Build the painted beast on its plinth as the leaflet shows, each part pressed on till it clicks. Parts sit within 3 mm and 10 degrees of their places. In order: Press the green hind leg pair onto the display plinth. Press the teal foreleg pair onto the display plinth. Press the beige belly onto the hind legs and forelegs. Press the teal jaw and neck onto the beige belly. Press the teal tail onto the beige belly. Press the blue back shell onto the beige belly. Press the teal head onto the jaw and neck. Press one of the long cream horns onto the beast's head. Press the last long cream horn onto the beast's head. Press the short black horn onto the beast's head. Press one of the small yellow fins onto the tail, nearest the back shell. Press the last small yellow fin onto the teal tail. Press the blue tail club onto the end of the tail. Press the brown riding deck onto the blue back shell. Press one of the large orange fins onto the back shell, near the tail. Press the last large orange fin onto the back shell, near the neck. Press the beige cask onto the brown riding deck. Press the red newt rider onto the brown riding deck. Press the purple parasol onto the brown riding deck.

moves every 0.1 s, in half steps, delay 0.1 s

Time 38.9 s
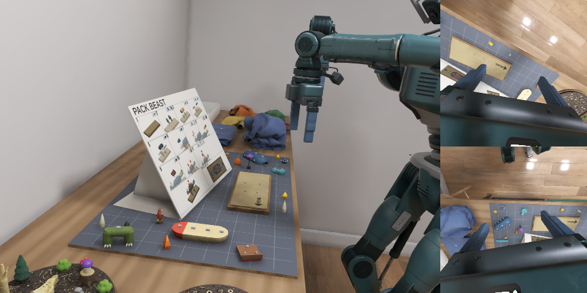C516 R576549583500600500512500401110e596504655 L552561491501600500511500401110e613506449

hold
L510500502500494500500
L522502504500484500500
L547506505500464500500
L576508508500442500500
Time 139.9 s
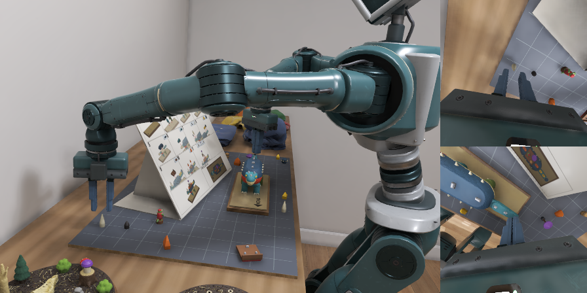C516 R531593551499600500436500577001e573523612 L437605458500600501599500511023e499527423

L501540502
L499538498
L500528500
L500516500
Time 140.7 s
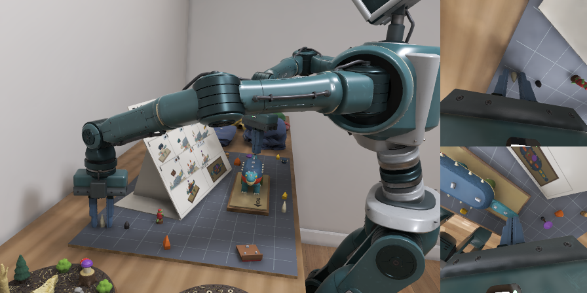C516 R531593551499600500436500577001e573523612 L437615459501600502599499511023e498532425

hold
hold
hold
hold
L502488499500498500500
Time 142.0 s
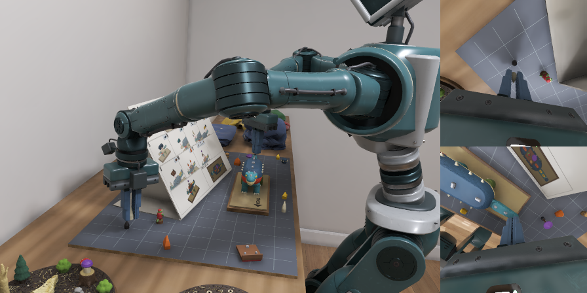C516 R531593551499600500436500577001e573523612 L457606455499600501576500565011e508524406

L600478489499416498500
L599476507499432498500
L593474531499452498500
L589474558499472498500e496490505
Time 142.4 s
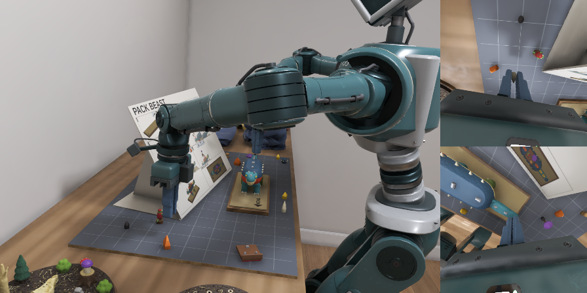C516 R531593551499600500436500577001e573523612 L479601453499600501526500597011e520525393

L584474576e472480528
L583472585
L582472588
L582472588
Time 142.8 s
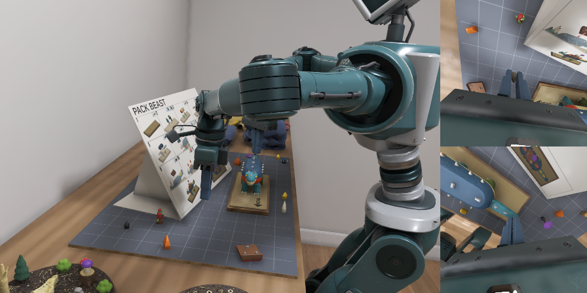C516 R531593551499600500436500577001e573523611 L498595468499600500514500599011e515521398

L582472588e444470583
L582474588e445466598
L577474584e453468605
L566478570501498497500e466476594
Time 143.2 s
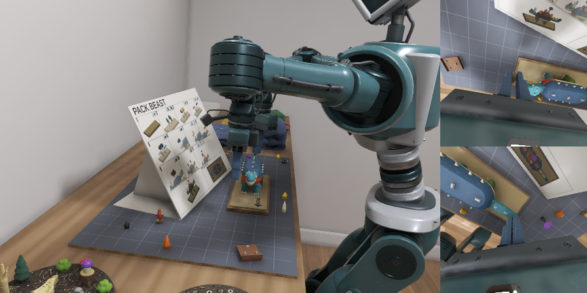C516 R531593551499600500436500577001e573523611 L516589487499600500514501599011e503515416

L549484551e480484574
L526500529
L511512512
L502512504
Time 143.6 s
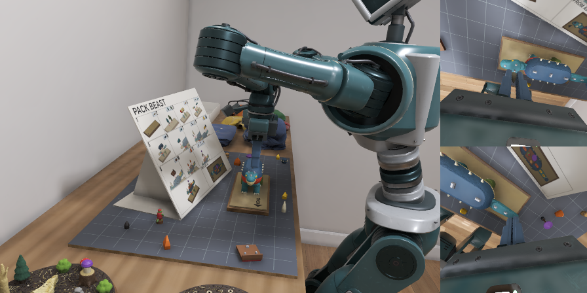C516 R531593551499600500436500577001e573523611 L527586499500600499513501599011e498512433

hold
hold
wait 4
L499502498
L497504499500502500500
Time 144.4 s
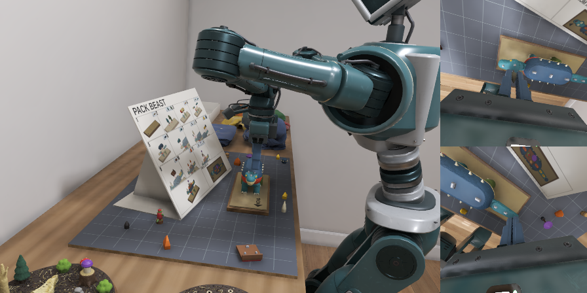C516 R531593551499600500436500577001e573523611 L527588499500600500513500599011e497513433

L497508499
L499512498
L500512500
L500508500
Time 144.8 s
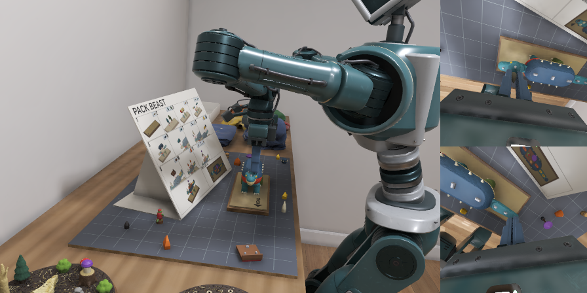C516 R531593551499600500436500577001e573523611 L527590499500600500514500599011e497514433

L500506500
L500506500
hold
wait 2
R500512500 L500512500
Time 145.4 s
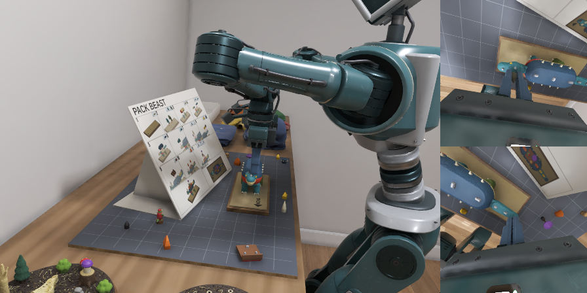C516 R531593551499600500436500577001e573523611 L527591499500600500514500599011e497514434

R500520500 L500518500
R500516500 L500524500
L500530500
L500530500499500498500
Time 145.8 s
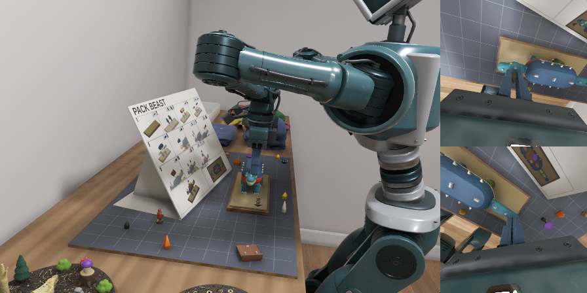C516 R531594551498600500436499577001e573524611 L527591499499600500514500599011e497515434

R500514500498500496497 L500526500
R500510500 L500514500
R501504497 L500502500
R501498497 L500496500
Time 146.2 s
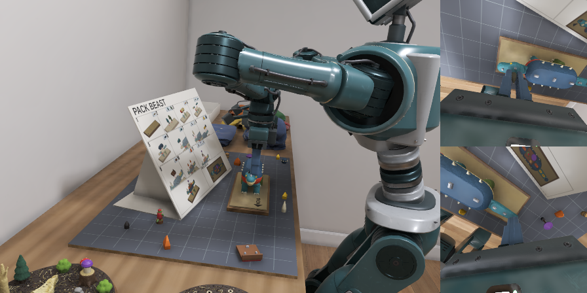C516 R531594551499600500436499577000e573524612 L527591499499600500514500599011e497515434

R501492497 L500492500
hold
R500496500
hold
